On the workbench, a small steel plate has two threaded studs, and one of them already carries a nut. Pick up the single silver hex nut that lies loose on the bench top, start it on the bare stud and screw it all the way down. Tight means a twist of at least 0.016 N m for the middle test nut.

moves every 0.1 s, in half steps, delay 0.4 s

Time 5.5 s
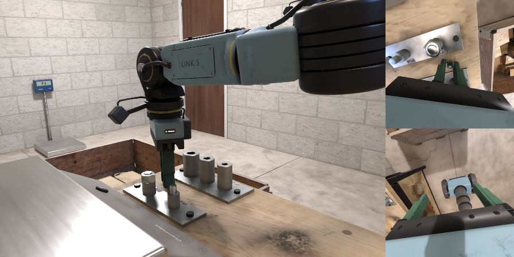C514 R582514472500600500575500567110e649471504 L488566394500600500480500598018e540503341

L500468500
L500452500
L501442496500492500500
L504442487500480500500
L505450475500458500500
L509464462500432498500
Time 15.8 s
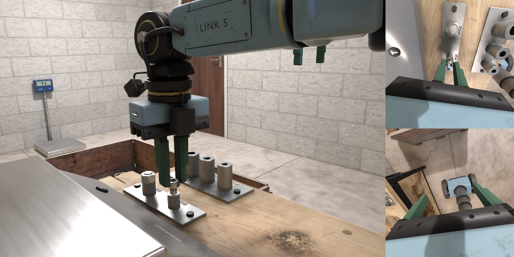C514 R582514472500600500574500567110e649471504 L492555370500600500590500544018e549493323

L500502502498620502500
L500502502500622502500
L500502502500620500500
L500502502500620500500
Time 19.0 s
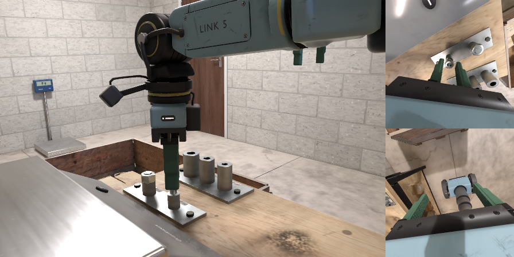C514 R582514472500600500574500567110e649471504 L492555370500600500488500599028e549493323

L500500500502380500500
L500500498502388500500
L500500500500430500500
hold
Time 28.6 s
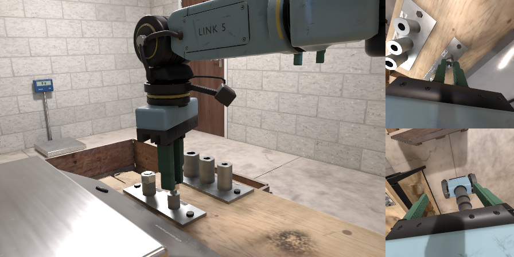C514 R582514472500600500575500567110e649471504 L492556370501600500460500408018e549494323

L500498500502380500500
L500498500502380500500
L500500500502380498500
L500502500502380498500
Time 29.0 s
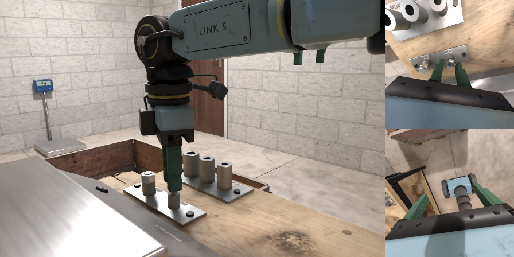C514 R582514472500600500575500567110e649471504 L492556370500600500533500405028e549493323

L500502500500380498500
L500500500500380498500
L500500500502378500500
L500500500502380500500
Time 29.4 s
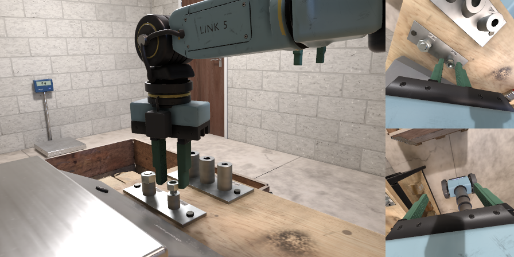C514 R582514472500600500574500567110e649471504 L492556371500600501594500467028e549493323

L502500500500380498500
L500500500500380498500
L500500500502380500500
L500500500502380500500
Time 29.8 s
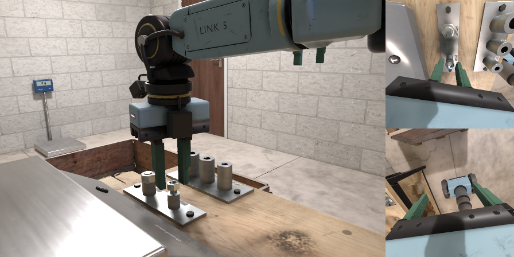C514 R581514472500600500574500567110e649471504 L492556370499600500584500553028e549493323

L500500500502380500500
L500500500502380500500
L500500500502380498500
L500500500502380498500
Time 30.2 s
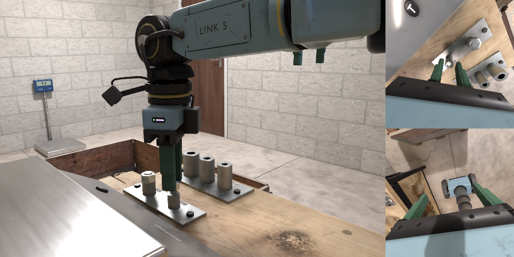C514 R581514472500600500574500567110e649471504 L492556370500600500511500599028e549493323

L500500500500380500500
L500500500500380500500
L500500500502388500500
L500500500502430500500
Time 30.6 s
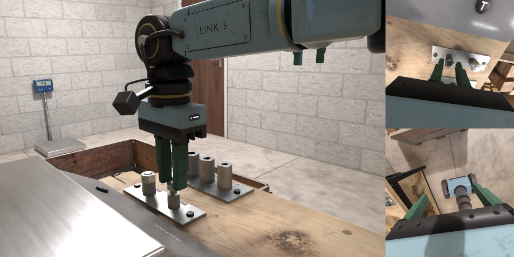C514 R582514472500600500574500567110e649471504 L492556371500600500429500570028e549493323

L500500500500476500500
L500500500
L500500500500500500500
hold
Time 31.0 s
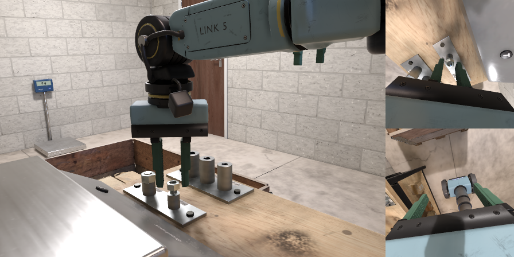C514 R582514472500600500574500567110e649471504 L492556370500600500400500495028e549493323

L500500500500506500485
L500500500500532500500
L500500500500564500500
L498500500498592500500
L498500500498610500500
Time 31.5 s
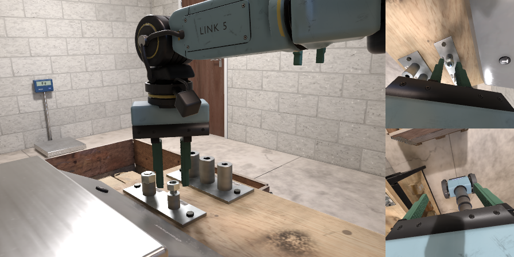C514 R582514472500600500574500567110e649471504 L492556370500600500400500491028e549493323

L498500500500618502493
L498500500500620502504
L496500501498620502500
L496500501500620502500
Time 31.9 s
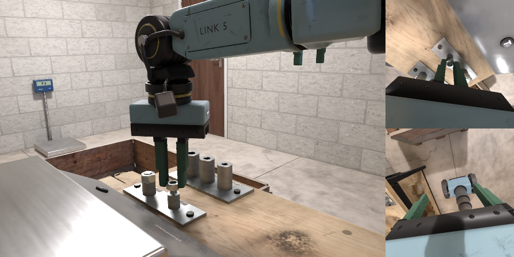C514 R582514472500600500575500567110e649471504 L492556370500600499410501543018e549493323

L496500501500620502500
L496500501498620502500
L496500503500620502500
L496500503500620502500
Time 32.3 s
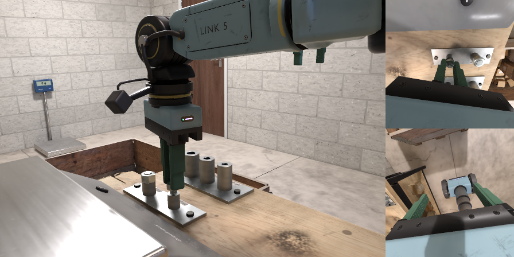C514 R582514472500600500575500567110e649471504 L492556370500600500467501594018e549493323

L496500503500620502500
L496500503500620502500
L497500505500620502500
L497500505500620502500
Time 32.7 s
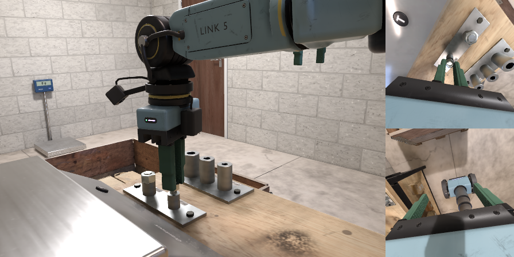C514 R582514472500600500574500567110e649471504 L492556370501600500553500585018e549493323

L499500504500620502500
L499500504500620502500
L499500504500620502500
L499500504500620502500
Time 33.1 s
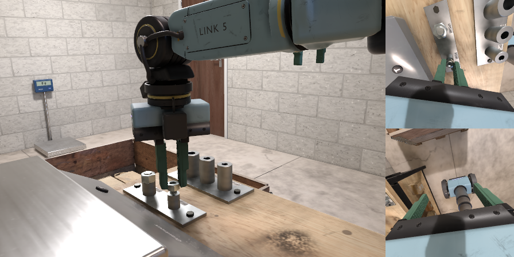C514 R582514472500600500574500567110e649471504 L492556370501600500600499500018e549493323

L501500504500620502500
L501500504500620502500
L500500502500620500500
L500500502500612500500
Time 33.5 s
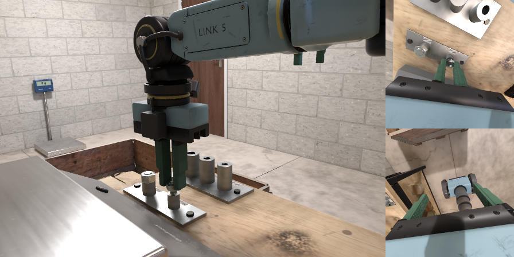C514 R582514472500600500574500567110e649471504 L492556370501600499562499422018e549494323

L500500502500570500500
L500500502500526500500
hold
hold
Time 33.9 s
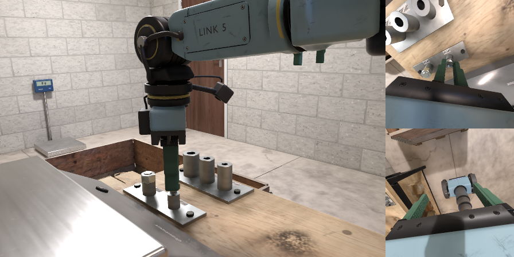C514 R581514472500600500575500567110e649471504 L492556370500600500489500401018e549494323

L500500502502466500510
L500500502502432500500
L500500500500406500500
L500500500500388500500
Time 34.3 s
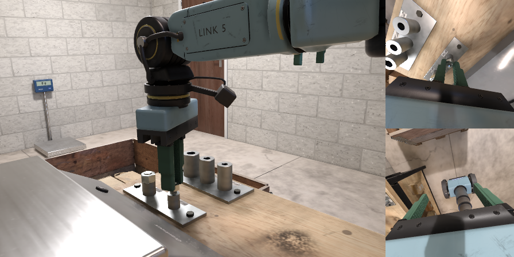C514 R582514472500600500574500567110e649471504 L492556370500600500458500409018e549494323

L500500500502380500500
L500500500502380498500
L500500500502380498500
L500500500500380500500
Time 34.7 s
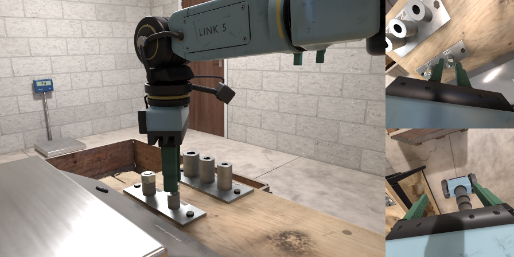C514 R582514472500600500575500567110e649471504 L492556371500600500500500400028e549493323

L500500498500380500500
L500500500502380498500
L500500500502380498500
L500500500502380500500
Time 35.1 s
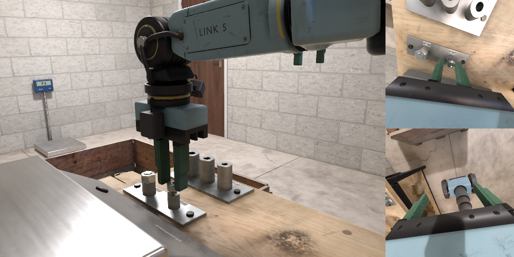C514 R582514472500600500574500567110e649471504 L492556371500600501578500438028e549493323

L500500500500380500500
L500500500502380498500
L500500500502380498500
L500498500500380500500
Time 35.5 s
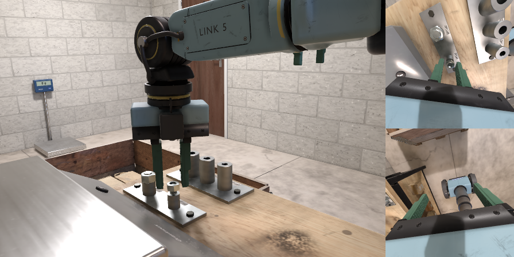C514 R581514472500600500574500567110e649471504 L492556370500600500597500522028e549493323

L500500500500380500500
L500500500502380500500
L500500500502380500500
L500500500502380500500
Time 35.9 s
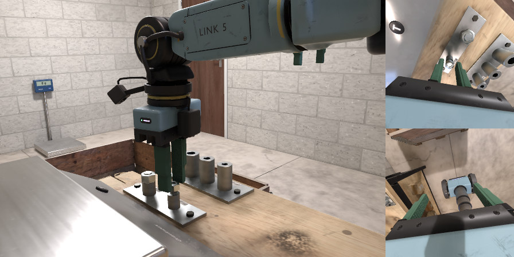C514 R581514472500600500574500567110e649471504 L492556370500600500543500590028e549493323

L500500500502380500500
L500500500502380498500
L500500500502380498500
L500500500500388500500
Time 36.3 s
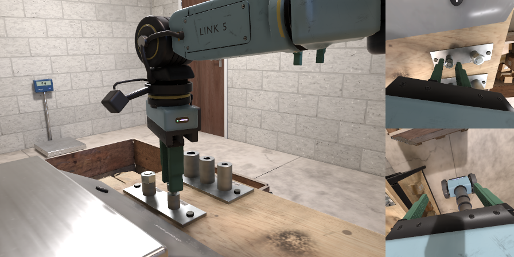C514 R581514472500600500575500567110e649471504 L492556370500600500456500590028e549493323

L500500500500430500500
L500500500500474500500
hold
hold
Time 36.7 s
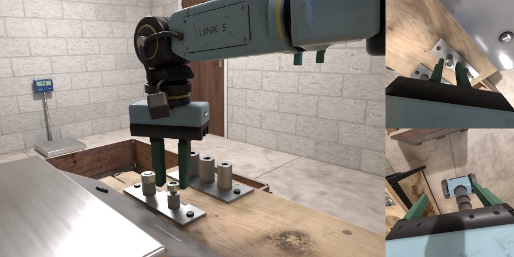C514 R581514472500600500574500567110e649471504 L492556370500600500401500511028e549493323

L500500500500534500485
L500500500500570500500
L500500500500594500500
L498500500498610502500
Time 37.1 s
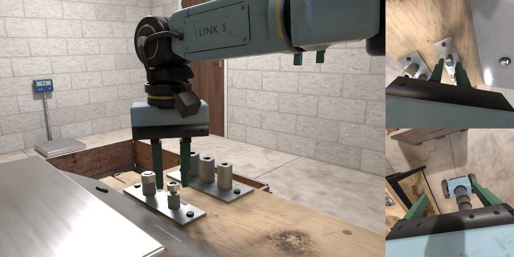C514 R581514472500600500575500567110e649471504 L492556370500600500401500490028e549493323

L498500500498618502500
L498500500500620502493
L496500501500622500500
L496500501498620502504
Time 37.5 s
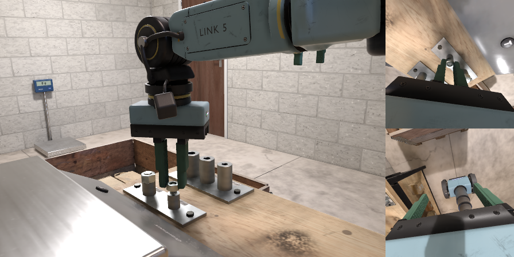C514 R582514472500600500574500567110e649471504 L492556370501600500406501533018e549493323

L496500501500620502500
L496500503500620502500
L496500503500620502500
L496500503500622502500
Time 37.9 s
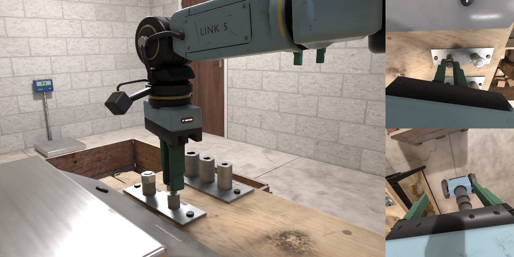C514 R582514472500600500574500567110e649471504 L492557370501600500478500597018e549493323

L496500503500620502500
L496500503500620502500
L496500503500620502500
L499500504500620502500
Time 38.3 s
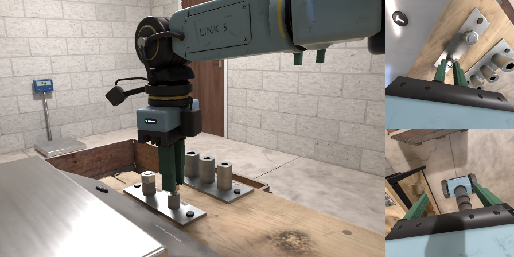C514 R582514472500600500574500567110e649471504 L492557370501600500553500585018e549493323

L499500504501620504500
L499500504500620502500
L498500502500622502500
L499500504500620502500
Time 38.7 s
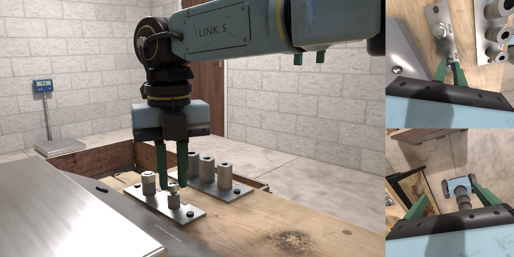C514 R582514472500600500574500567110e649471504 L492557370501600500600499500018e549494323

L498500502500620502500
L498500502500620500500
L500500502500620500500
L500500502500612502500
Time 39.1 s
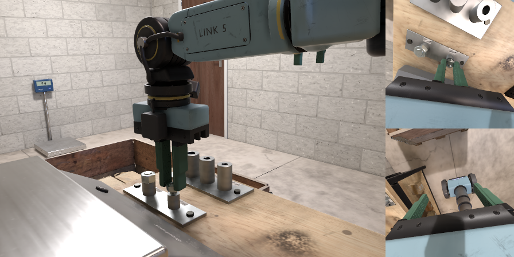C514 R582514472500600500574500567110e649471504 L492557370500600500571500429018e549493323

L500500502500570502500
hold
L500500502500504500500
hold
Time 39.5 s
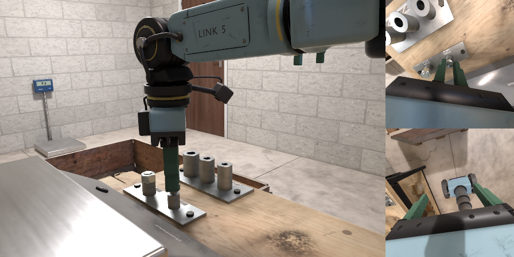C514 R582514472500600500574500567110e649471504 L492557370501600500488500401018e549494323

hold
L500500502500468500510
L500500502502432500500
L500500500502404500500
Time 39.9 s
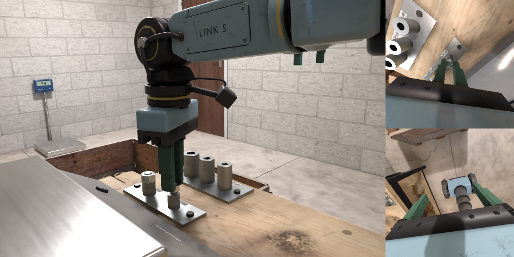C514 R581514472500600500575500567110e649471504 L492557370500600500458500409018e549493323

L500500498500388500500
L500500500500382498500
L500500500502382498500
L500500500502380500500
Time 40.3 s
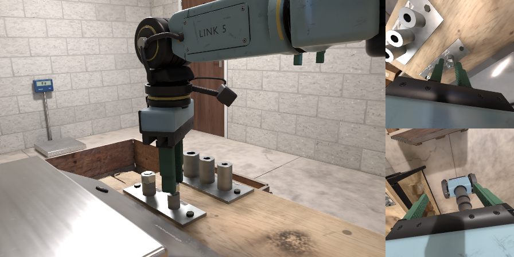C514 R581514472500600500574500567110e649471504 L492557371500600500481500402028e549493323

L500500500500380500500
L500500500500380498500
L500500500502380498500
L500500500502380500500
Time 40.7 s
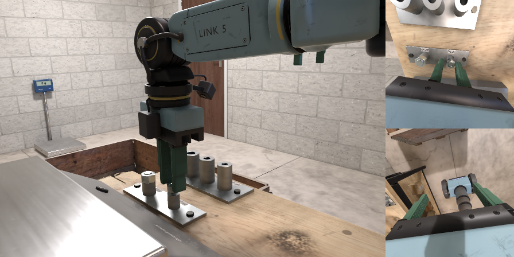C514 R581514472500600500574500567110e649471504 L492557371500600500562500422028e549493323

L500498500500380500500
L500500500500380500500
L500500500502378500500
L500500498502380500500
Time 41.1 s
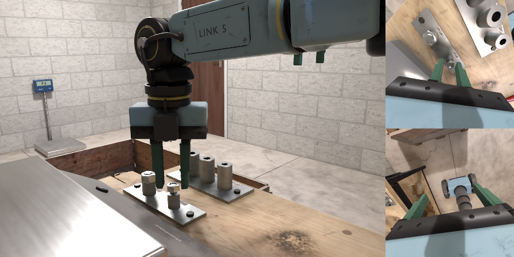C514 R581514472500600500574500567110e649471504 L492557371500600500600500500028e549493323

L500500500502380498500
L500500500502380498500
L500500500502380500500
L500500500500380500500
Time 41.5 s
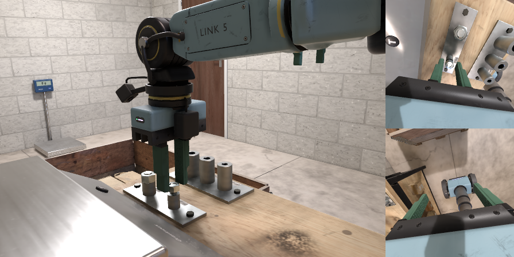C514 R581514472500600500574500567110e649471504 L492557370499600500562500578028e549493323

L500500500502380498500
L500500500502380500500
L500500500500380500500
L500500500500380500500
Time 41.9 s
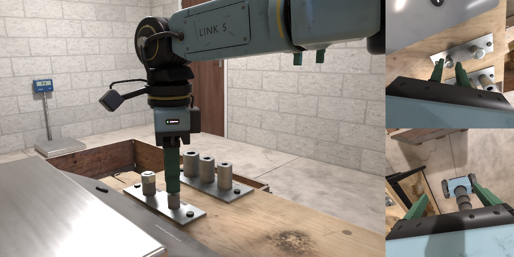C514 R581514472500600500574500567110e649471504 L492557370500600500477500597028e549493323

L498500500502388500500
L498500500502430500500
L500500500500474500500
hold
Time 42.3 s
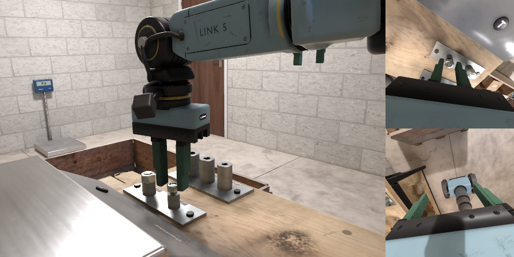C514 R582514472500600500574500567110e649471504 L492557370500600499405500533028e549494323

hold
L500500500500534500485
L500500500500570500500
L500500500500594500500
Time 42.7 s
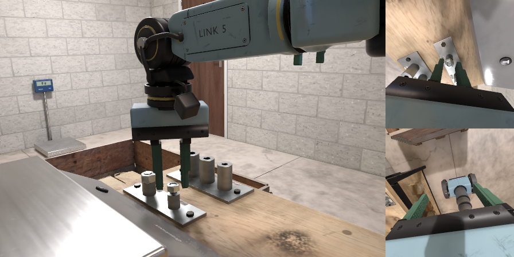C514 R582514472500600500574500567110e649471504 L492557370500600500400500490028e549494323

L498500500500610502500
L498500500498620502500
L498500500498620502493
L496500501500620500504
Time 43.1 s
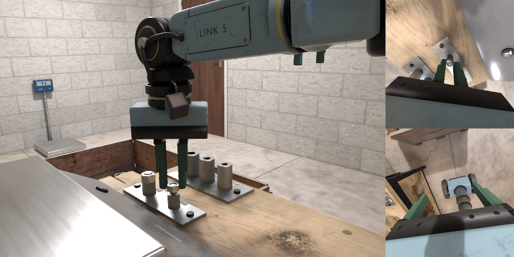C514 R582514472500600500574500567110e649471504 L492557370500600500401500515019e549494323

L496500501500620502500
L496500501500620502500
L496500503498622502500
L496500503498622502500
